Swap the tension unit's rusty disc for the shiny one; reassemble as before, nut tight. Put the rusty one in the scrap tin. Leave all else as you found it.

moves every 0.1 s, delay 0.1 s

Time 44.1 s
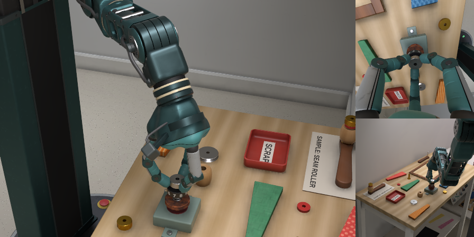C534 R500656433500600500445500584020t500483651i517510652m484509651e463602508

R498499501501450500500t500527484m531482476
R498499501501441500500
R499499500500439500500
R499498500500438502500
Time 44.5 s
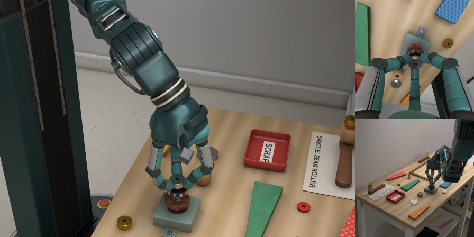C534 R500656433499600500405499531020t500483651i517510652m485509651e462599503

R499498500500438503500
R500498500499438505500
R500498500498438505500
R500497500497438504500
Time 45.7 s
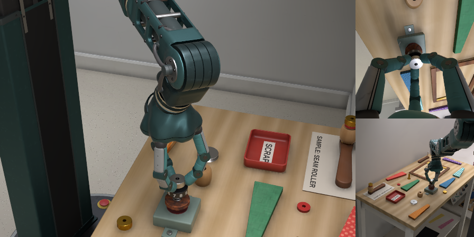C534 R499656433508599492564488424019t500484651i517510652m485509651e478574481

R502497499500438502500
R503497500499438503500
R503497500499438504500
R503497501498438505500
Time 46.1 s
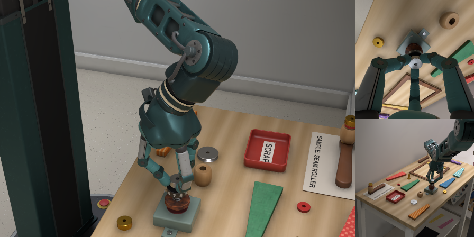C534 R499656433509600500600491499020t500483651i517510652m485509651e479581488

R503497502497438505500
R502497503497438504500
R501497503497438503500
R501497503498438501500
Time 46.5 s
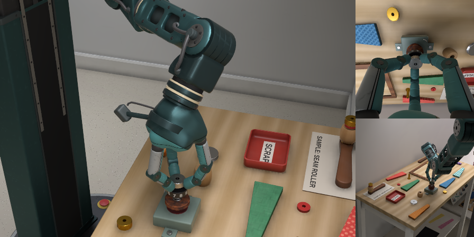C534 R499656433501600502566498575020t500483651i517510652m485509651e476593500

R500497503498439500500
R499497503499440499500i466480472m532483476
R499497502499447499500
R499497501499468499500i466480472m532483476
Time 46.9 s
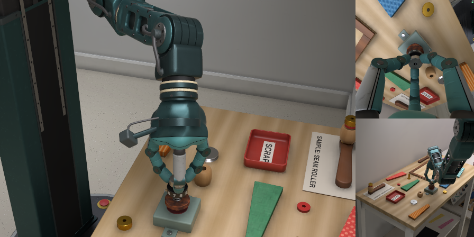C534 R500656433500600501488499599020t500483651i517510652m485509651e467601508

Ri466480472m532483476
R499497501499498500500i466479472m532483476
Rm532483476
Ri466479472m532483476
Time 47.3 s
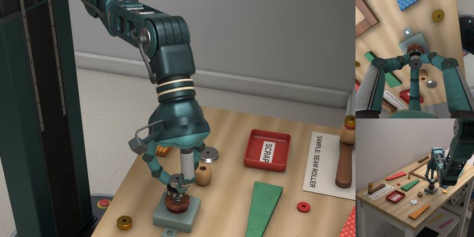C534 R500656433500600500470500595019t500483651i517510652m485509651e465602509

Rt500518491i476485484m522488486
Rt500504498i494496497m506497497
Rt500499500i501500500m499500500
Rt500499500
Rt500499500i501501500m499501500
Rt500499499i502501499m499501499
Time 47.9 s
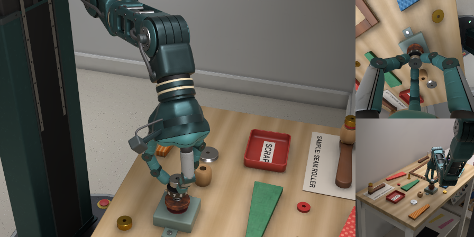C534 R500655433500600500470500595024t500480652i519511652m483510652e465602509

Rt500493500i505503500m495503500
Rt500492500m494504500
hold
Rt500498500
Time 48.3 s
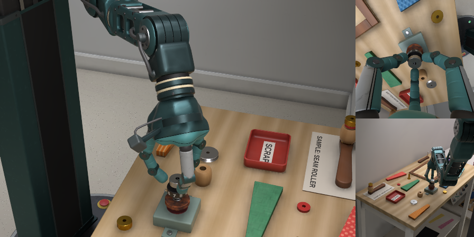C534 R499655433500600500470500595034t500474652i522513652m479512652e465602509

R500500501501507500500
R500501501501527500500
R501502501500547500500
R501501500499557500500
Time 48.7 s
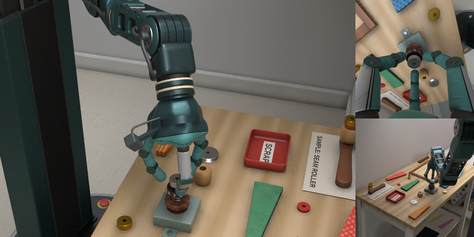C534 R499655434500600501484499599039t500472652i524514652m476514652e466601509

R501500499500560500500
R501500498501561499500
R501499498502562498500
R500499499503561496500
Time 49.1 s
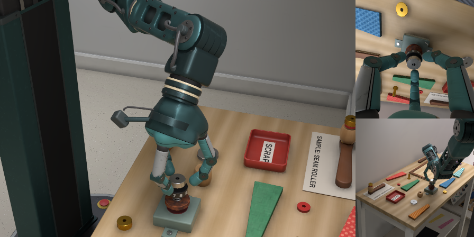C534 R499656434501600501562498578039t500472652i524514652m476514652e474595502

R499499499503561495500
R499499500502561495500
R499498500500561496500
R499499501499561497500
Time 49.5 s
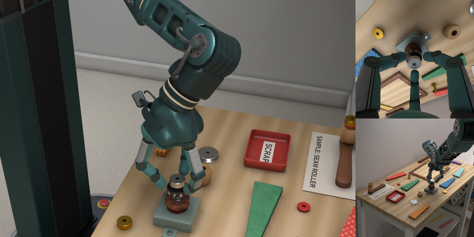C534 R499655433509600500600491504039t500472652i524514652m476514652e479584490

R499500501499561498500
R500500501500561499500
R500499500500561500500
R500499500501561500500
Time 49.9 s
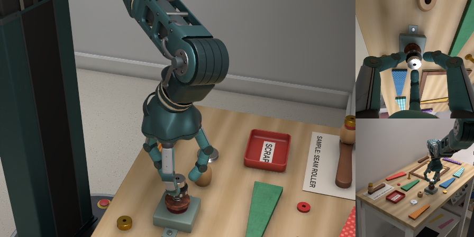C534 R499655434508599491567488427039t500472652i524514652m476514652e479575482

R500500500501561500500
R501500500501561500500
R501500500501561500500
R500500500502561498500
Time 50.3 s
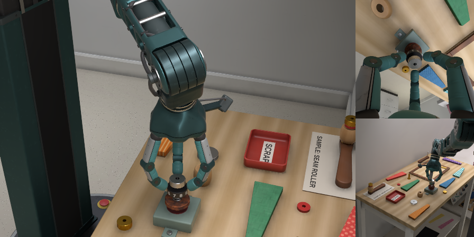C534 R499655433498599489489489401039t500472652i524514652m476514652e474576480

R499501500503561497500
R499501500503561496500
R499500499503560495500
R499500500502560495500
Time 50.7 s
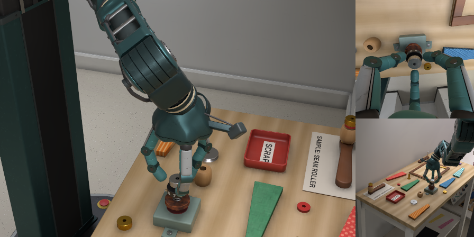C534 R499655433494600496417493444039t500472652i524514652m476514652e467587487

R499500501501561495500
R500501502499561497500
R500501502499561499500
R501500501500559500500
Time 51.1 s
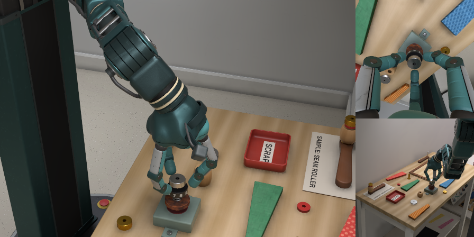C534 R499655433500600501403499526039t500472652i524514652m476514652e462598500

R501500500500555500500
R502500499499535500500
R501500499499514500500
R500500500
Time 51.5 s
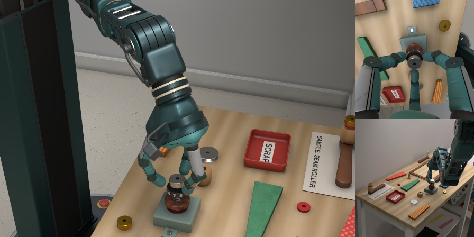C534 R499655433500600500444500583039t500472652i524514652m476514652e463602508

hold
R500500501500500500500
hold
Rt500504500i496498500m503498500
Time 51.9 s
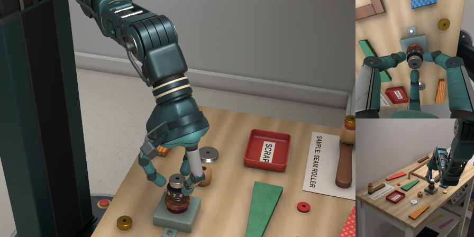C534 R499655433500600500446500584039t500472652i524514652m476514652e463602508

hold
Rt500504500i496498500
Rt500504500i496498500m503498500
Rt500504500i496498500
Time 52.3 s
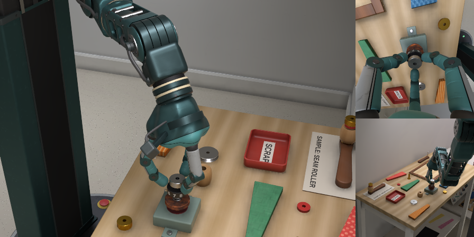C534 R499655433500600500446500584032t500476652i520512652m478513652e463602509

Rt500504500i496498500m503498500
Rt500504500i499500500m503498501
Rt500499500m503498501
Rt500499500m504498501
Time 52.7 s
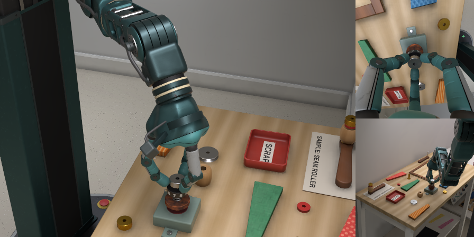C534 R499655433500600500446500584025t500480653i518510653m481511652e463602509

Rt500502499i497499499m501499499
Rt500513495i484491492m515492492
Rt500524488i472484481m527485481
Rt500526486i469482478m530483478
Rt500521489i475485484m524486484
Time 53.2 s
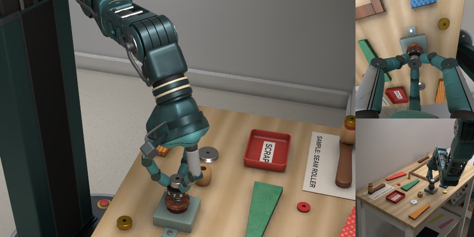C534 R499656433500600500446500584021t500481652i516509652m484509652e463602509

R500499500500488500500
R500499500501466501500
R500499500501449501500
R500499500500441500500t500522488i474485482m525486483
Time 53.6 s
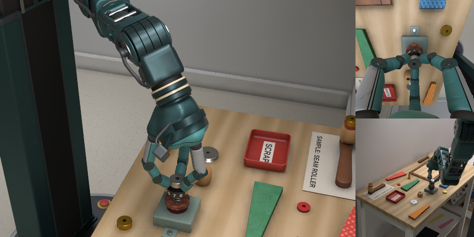C534 R499656433499600501424499565020t500481652i516509652m485509652e462601507

R500499500500439500500t500525486i470483479m528484480
R501499500501438502500t500528484i468481476m531482477
R501499500500439504500t500529482i466481474m532481475
R501498501499439504500
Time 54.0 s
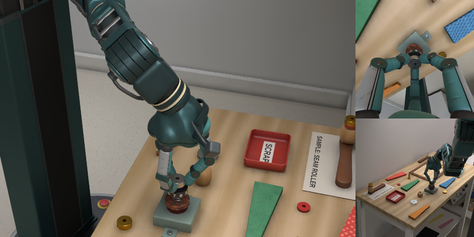C534 R499656433497600500401497485020t500482652i516509652m485509651e463594496

R501498501498439504500t500527484i468482476m530482477
R501498501497439504500t500521489i475485483m524486484
R500497501496439503500t500523488i472484481m526485482
R500497501497438502500t500526485i469482477m529483478
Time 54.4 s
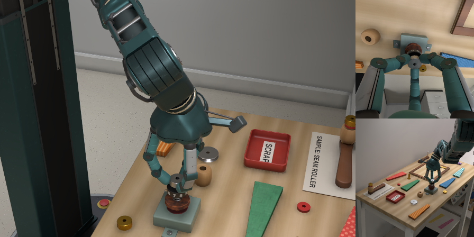C534 R499655433495600492447491416020t500482652i516509652m484509652e469583484

R500498501498439501500t500528483i466480473m532481475
R500498501499439500500
R500497500499439500500
R500497500499439500500
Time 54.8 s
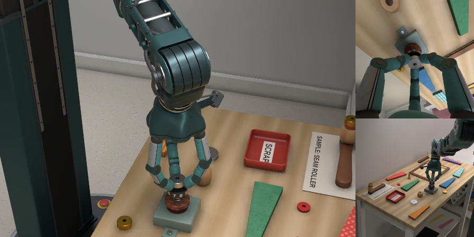C534 R499655433504599490529489405020t500482651i516509652m484509652e476574480

R500497500499439500500
R500497500499439501500
R500497500499438502500
R501497500500438503500
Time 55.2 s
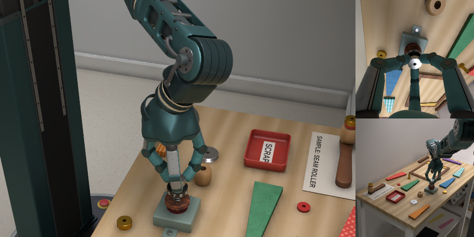C534 R499655433510599496591490460020t500482651i516509652m484509652e479577484

R501498500499438504500
R501498500498439504500
R501497501497439504500
R501498501496439503500
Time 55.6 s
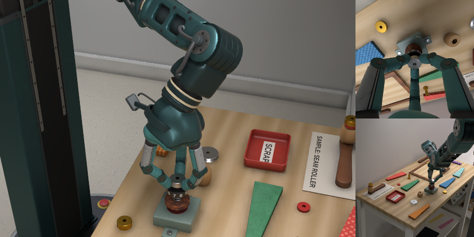C534 R499655433504600503590495543020t500482652i516509652m484509652e479587493

R501498501496438502500
R500497501497438500500
R500497501498439499500
R500497501499440498500
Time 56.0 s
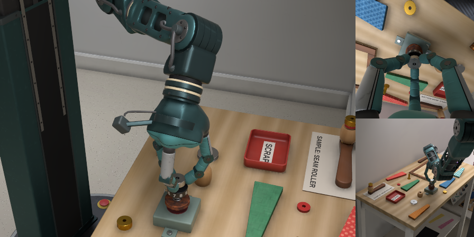C534 R499655433499600502526499596020t500481652i516509652m485509652e472598505

R500497500499449498500
R500497500498471498500
R500497500498490498500
hold
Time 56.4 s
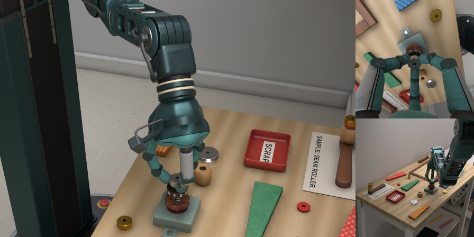C534 R499655433499600501470499595020t500481652i516509652m485509652e465602509

hold
Rt500518490i478488486m520488487
Rt500503499i496498499m504498499
Rt500499500i501500500m499500500
Rt500499500
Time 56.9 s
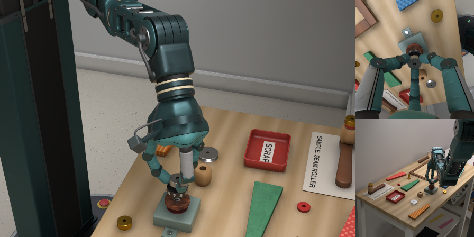C534 R499655433500600500470500595021t500481652i516509652m484509652e465602509

Rt500499499i501500499m499501499
Rt500498499i501501499m499501499
Rt500493500i506503500m494504500
Ri507504500m493504500
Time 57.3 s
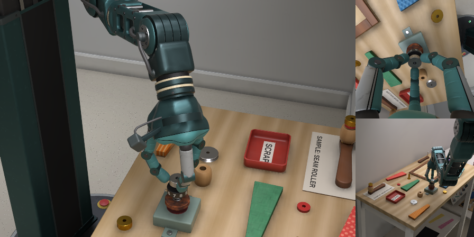C534 R499654433500600500470500595026t500478652i519511652m482510652e465602509

Rt500496501i505503500m495503500
Ri502501500m498501500
R500501501500508500500
R500502501501529500500
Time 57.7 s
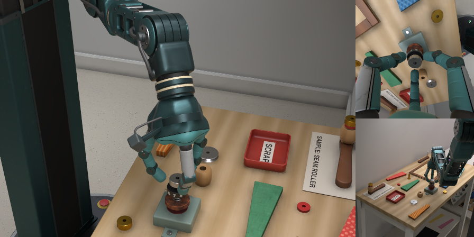C534 R499654433500600500470500595039t500472652i525514652m476514652e465602509

R500502501501548500500
R501501500500558501500
R501500499500561501500
R501499498501562499500
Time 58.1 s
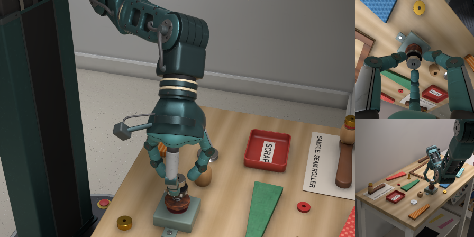C534 R499655434500600501526499597039t500472653i525514652m476514652e470599507

R500499498502561498500
R500499499503561496500
R499499500502561495500
R499499500501561495500
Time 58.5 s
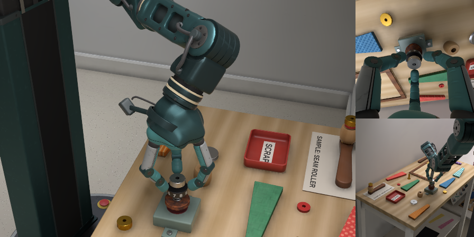C534 R499655433505600502590495543039t500472653i525514652m476514652e478589496

R499499500500561496500
R500499500500561497500
R500499501500561498500
R500499501500561500500
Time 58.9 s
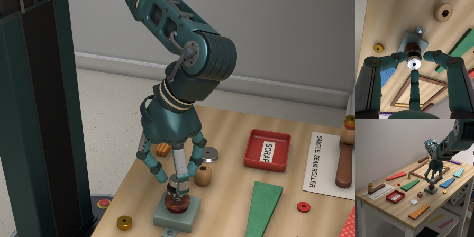C534 R499655433510599496591489460039t500473653i525514652m476514652e479579485

R499500500500561500500
R500500500500561500500
R500500500500561500500
R501500500500561500500
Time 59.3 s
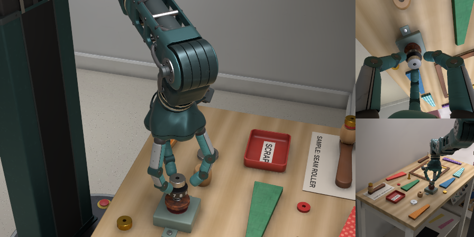C534 R499655433503599489529488405039t500473653i525514652m476514652e477574480

R500500500501561499500
R500500500503561498500
R499500499504561497500
R499500499504561496500
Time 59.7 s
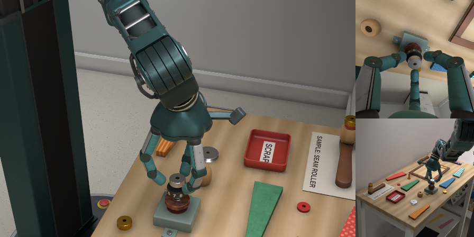C534 R499655433495600492447490416039t500473653i525514652m476514652e470582484

R499501500503560495500
R499501501501560495500
R499501502500561496500
R500500502499561498500
